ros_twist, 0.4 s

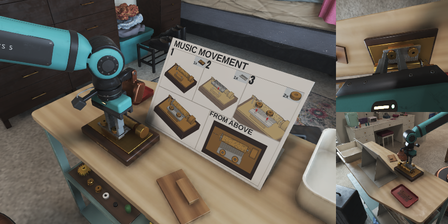R 664 -162 838, 0 0 -100, -24 97 0, 23. Camera 443 -643 1304, 52 59 -62, 75 -66 1

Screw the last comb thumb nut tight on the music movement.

twist: {linear: {x: -0.001, y: 0.001, z: -0.001}, angular: {x: 0.01, y: 0.00, z: -1.90}}
gripper: {position: 0.000}
